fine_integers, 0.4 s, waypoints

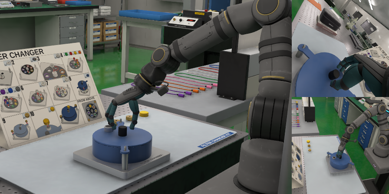R 478 29 114, 4 -1 -100, 73 68 2, 36, tips 12 15 105, 20 63 105, 5 63 105. Base. Camera -357 995 537, 60 -76 -26, -78 -63 4
47834,2865,11381,12406,28372,84,3602,1249,1467,10486,2016,6348,10548,479,6311,10472,0,0,0

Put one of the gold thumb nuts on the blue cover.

52056,637,14662,13669,28079,31,3620,1234,1499,10500,2013,6356,10545,526,6364,10519,5,10,0
